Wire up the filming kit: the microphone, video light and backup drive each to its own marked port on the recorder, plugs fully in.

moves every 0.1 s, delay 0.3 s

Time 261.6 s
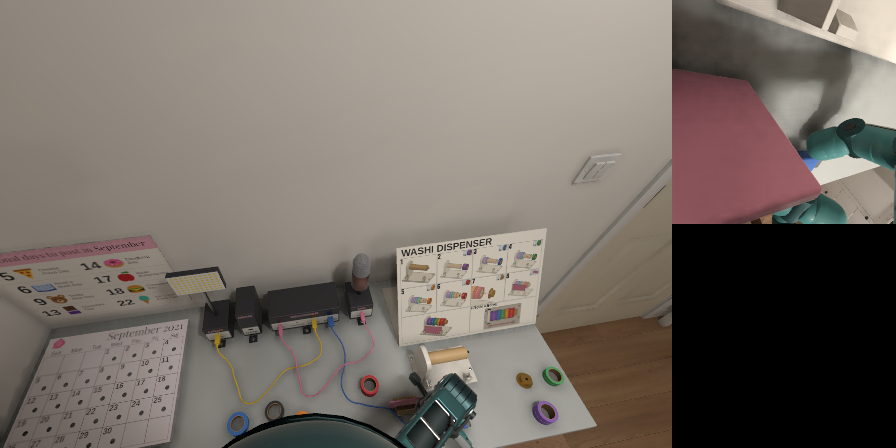C547 R579731295553585498585447497038t500530606i523513636m477513636e517651255

hold
Ri486492493m514492494
Ri484491487m516491487
Ri484491487m514492488
Ri484491487
hold
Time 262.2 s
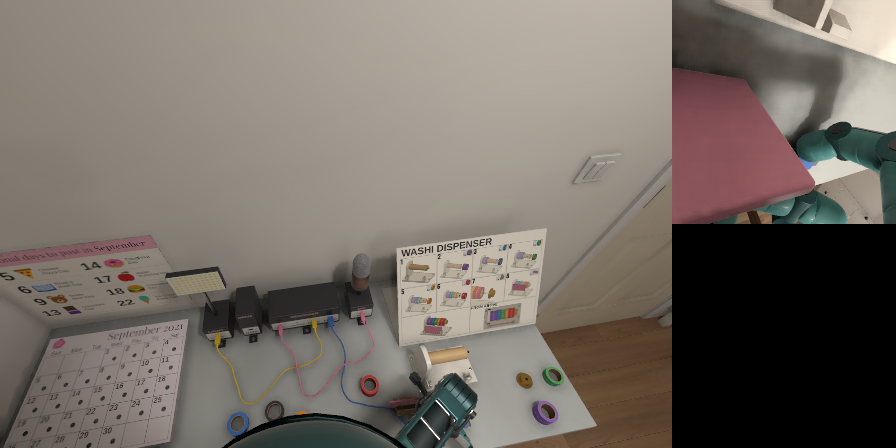C547 R580730296553585498585447497027t500530606i516509638m485509638e517651255

hold
hold
hold
hold
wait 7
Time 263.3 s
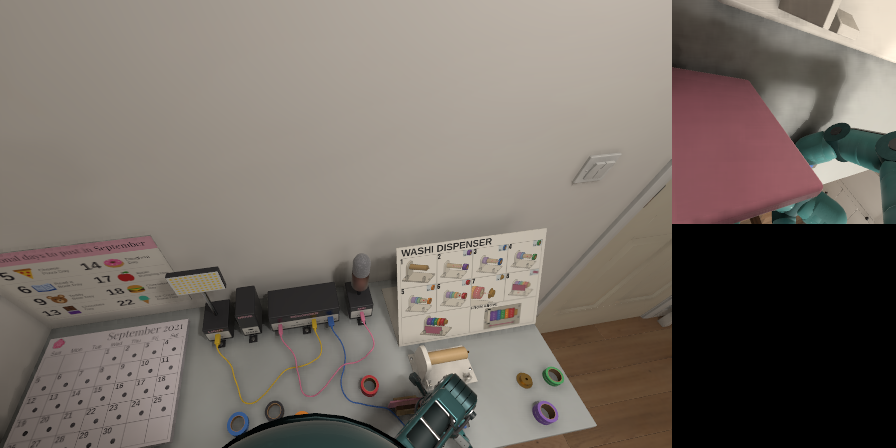C547 R579731295553585498585447497027t500530606i515509637m485509637e517651255

hold
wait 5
R500494500
R500486499
R499472498
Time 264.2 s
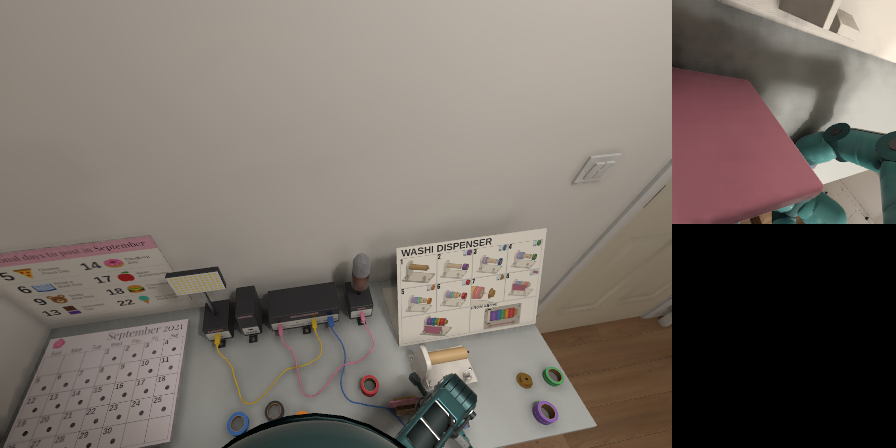C547 R579730295553585498585447497026t500529606i515509637m485509636e517651255

R496460497500499500500
R484460495500495499500
R472466494500492498500
R463473493500490498500
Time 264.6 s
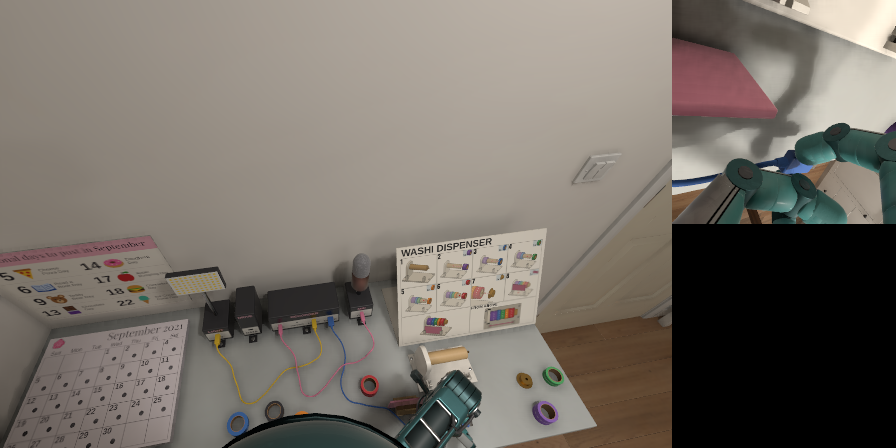C547 R578717294553585499585447498026t500530606i515509637m485509636e514652252

R459478494500489497500
R456482496500488497500
R456485500500487498500
R456490506500487499500
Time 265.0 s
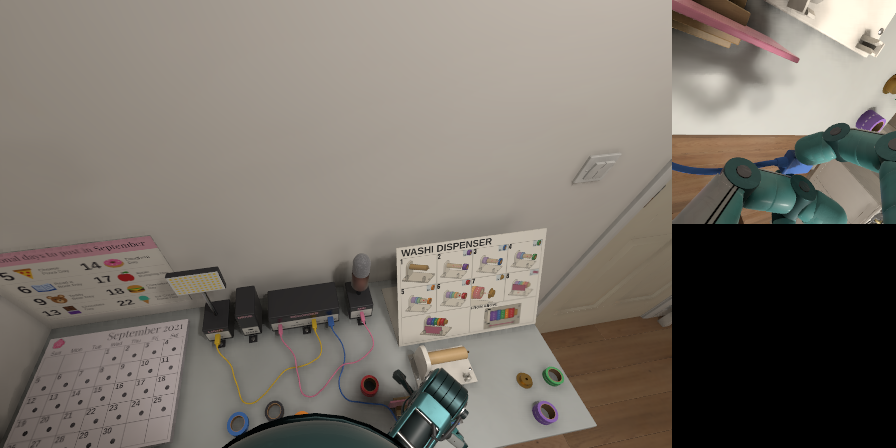C547 R564706292555583507583444509026t500530606i515509637m485509636e502652241

R456495513500487500500
R457498516500486500500
R457499517500486501500
R456499518500487501500
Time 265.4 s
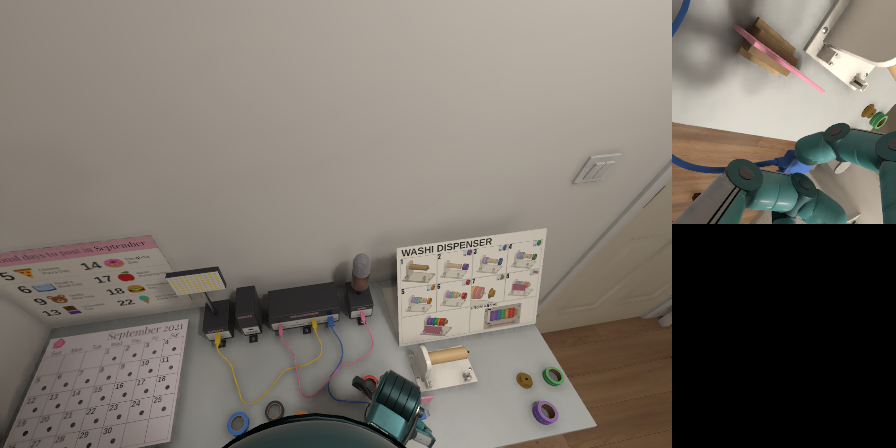C547 R544701295555582517578442525026t500530606i515509637m485508636e498651230

R456499519500486501500
R457499519500485501500
R458499518500484501500
R459500518500483501500
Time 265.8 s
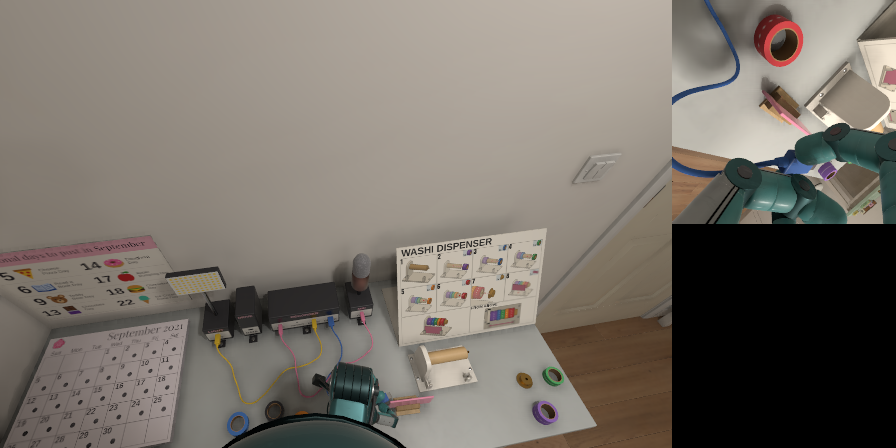C547 R523701303550582529570442542026t500530606i515509637m486508636e503651228

R460501517500482501500
R462500517500482500500
R463500517500482500500
R463500517500482501500
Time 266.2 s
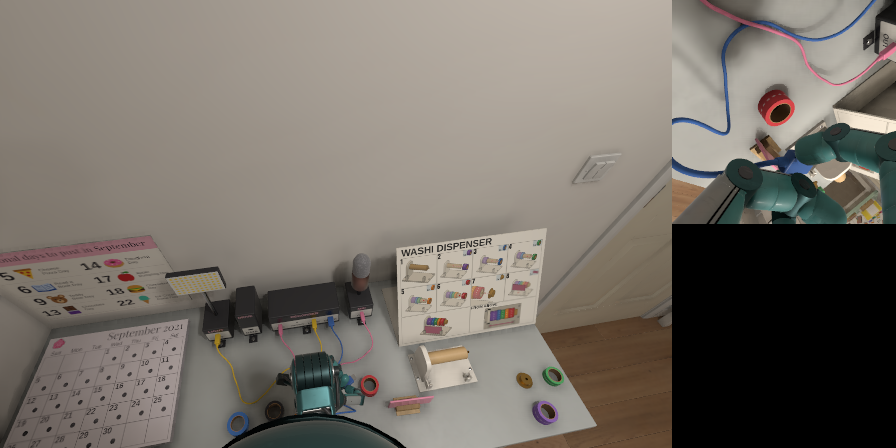C547 R507701310542582540559443557026t500529606i515509637m486508635e507652233

R463500516500481501500
R463500516500482501500
R463501516500482501500
R464503515499482501500
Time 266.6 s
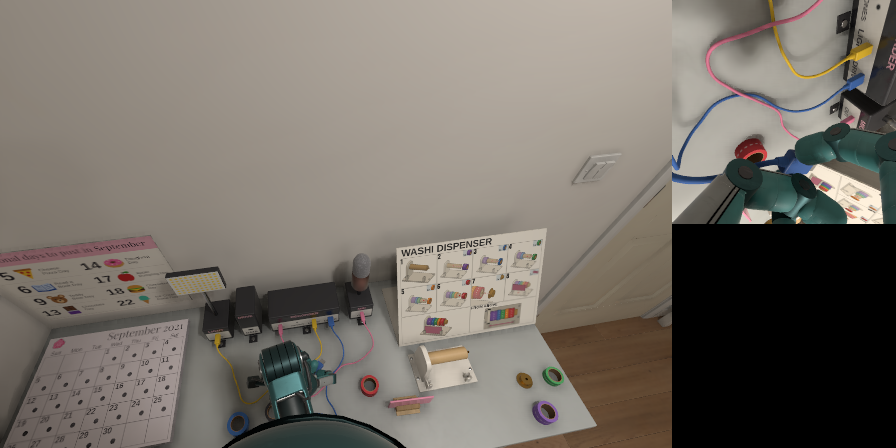C547 R490701318530582550541442571026t500530606i515509637m486508635e506652241

R464505513499482501500
R465507512499482501500
R465508511499482500500
R465507511499482500500
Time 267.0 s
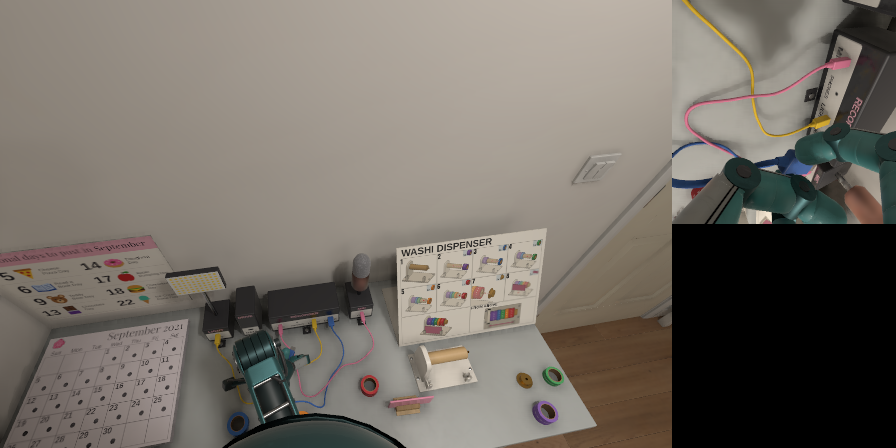C547 R471702325513582555518443580025t500530606i515509637m486508635e501652250

R466507512499482501500
R472506515498484501500
R479505517497488500500
R486504516498492500500
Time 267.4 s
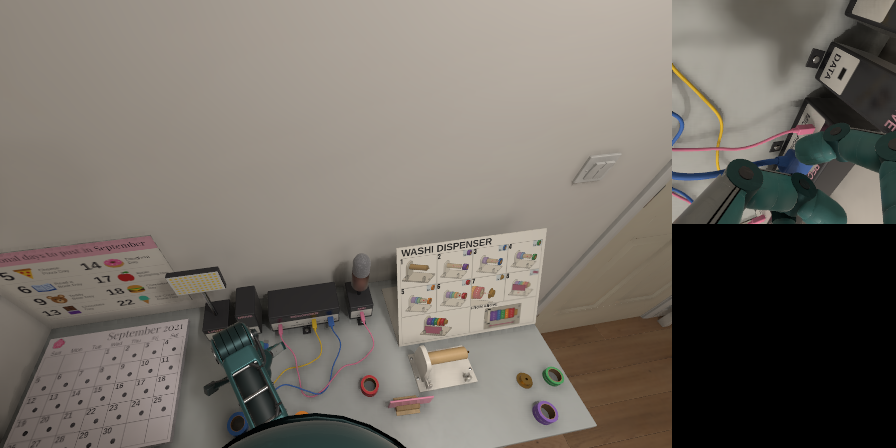C547 R458705329499583556498444583026t500530606i515509637m486508635e495651257

R491503513499494500500
R496501507
hold
hold
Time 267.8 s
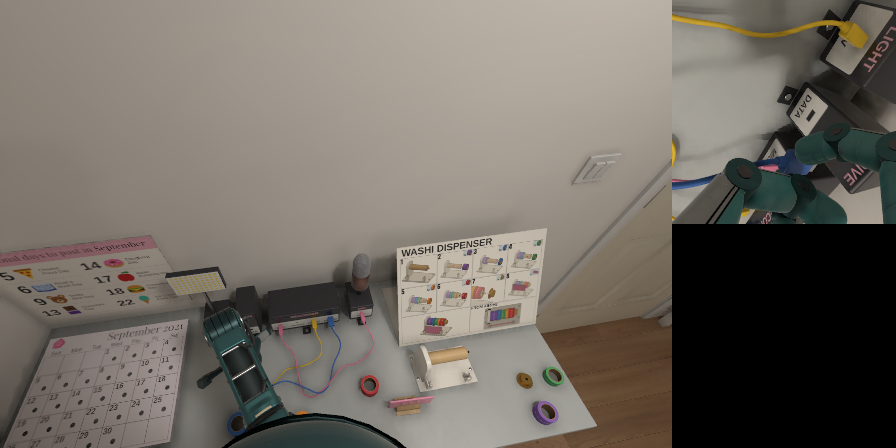C547 R450708336492585553486447583026t500530606i515509637m486508635e490648265

hold
hold
R499506501499499501500
R499513501499498502500
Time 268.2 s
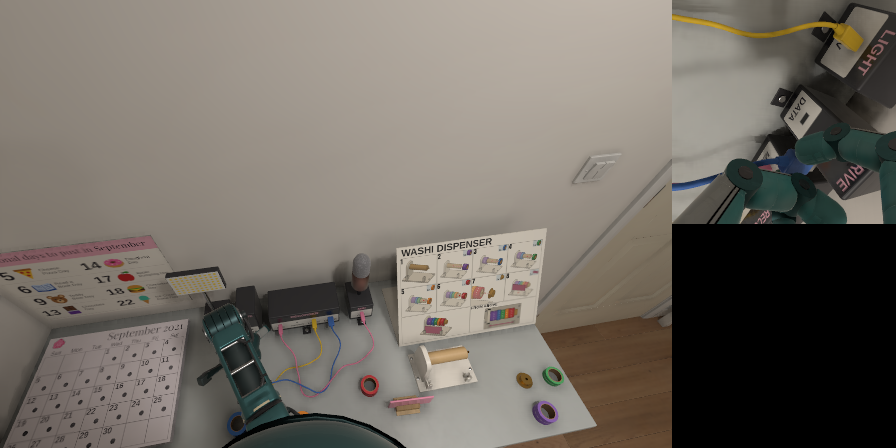C547 R450707336491585553486447583026t500529606i516509637m486508635e490648266

R498517502499497503500
R498519502499496503500
R499520503500496503500
R498519504500497503500
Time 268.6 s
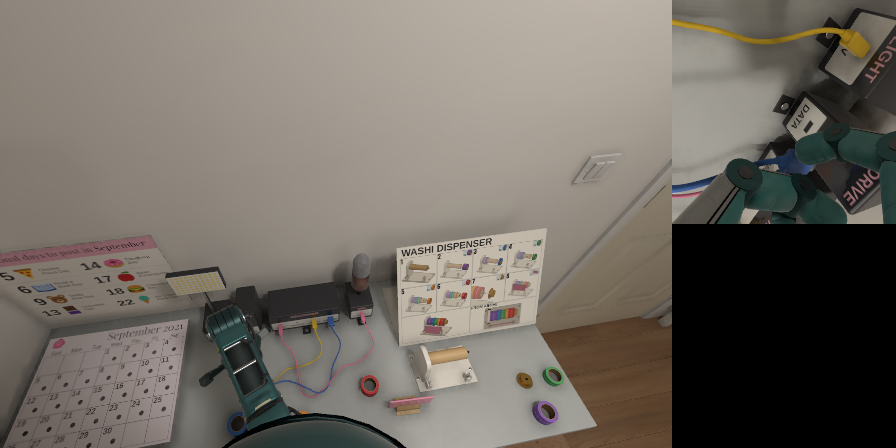C547 R449712337488585551485447584026t500530606i516509637m486508635e490648267

R497515507499498503500
R498510509
R499505508500499501500
R499501506
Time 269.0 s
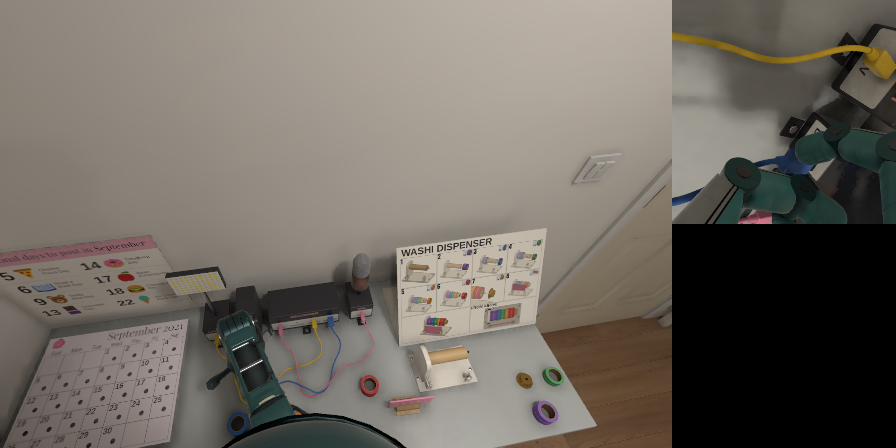C547 R448721339481585549483448584026t500529606i516509637m486508635e489647270

R500500505
R499500505
R499500506
R499500505
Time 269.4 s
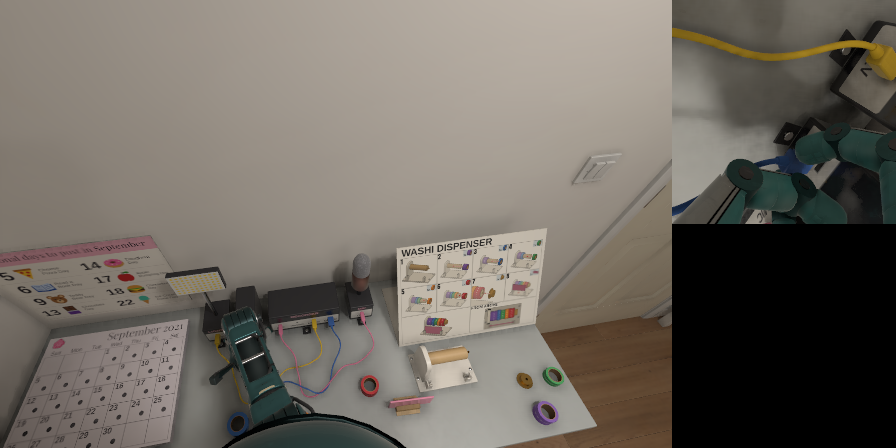C547 R448722342480585550483447583026t500530606i516509637m486508635e488646273

R499500506
R499499507
R498499508
R498499509
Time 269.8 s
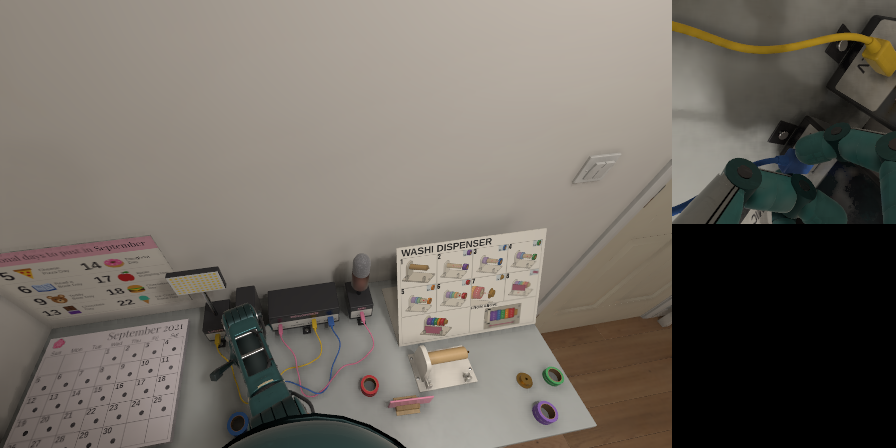C547 R447722344481585549483448583026t500530606i516509637m486508635e487645275

hold
hold
hold
hold
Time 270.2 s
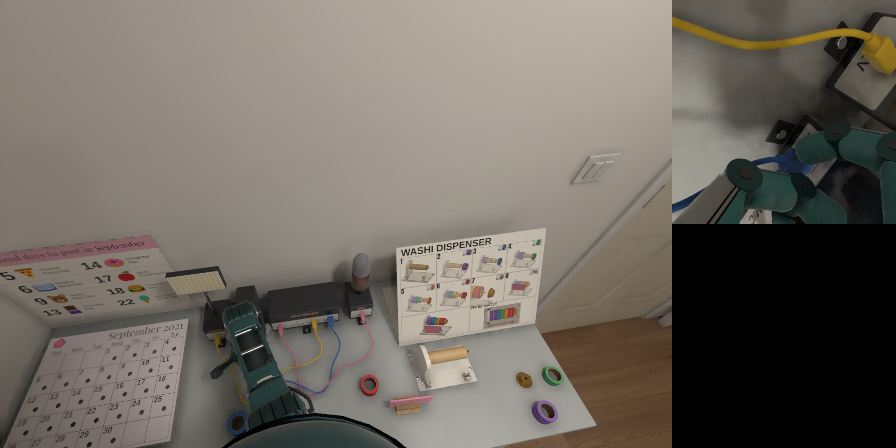C547 R447722345481585549483448584026t500529606i516509637m486508635e486644277

hold
hold
hold
hold
R498499505
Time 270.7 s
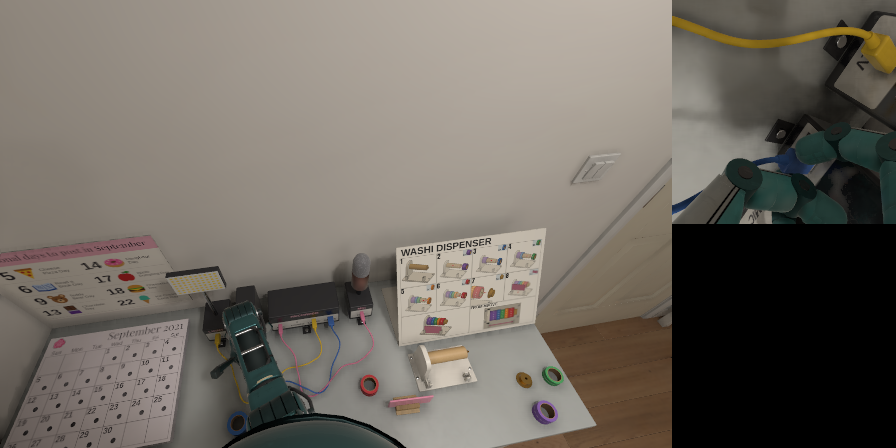C547 R447722345481585549483448583026t500530606i516509637m486508635e486644277

R498499504t500499500i490494493m508495495
Rt500499501
hold
Rt500499501
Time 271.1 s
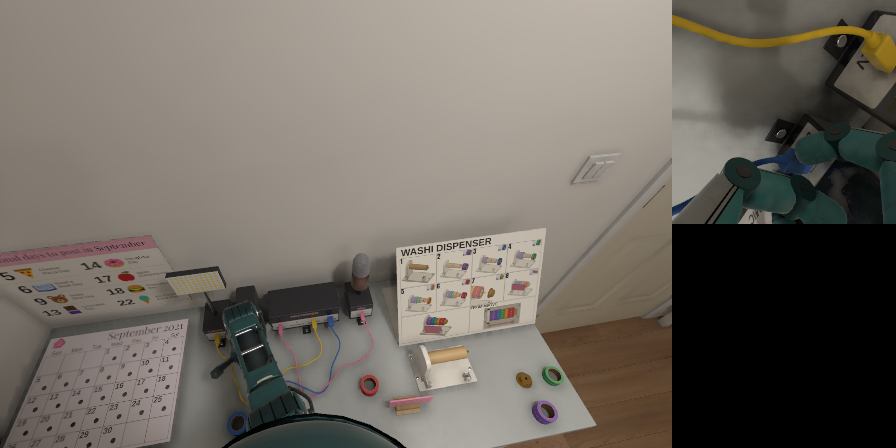C547 R447722345481585549483448583026t500529606i516509637m486508635e486644276

R498499504
Ri501500500m499500500
hold
Ri502501501m498501501
Rt500500499m498501501
R500500500i502501501
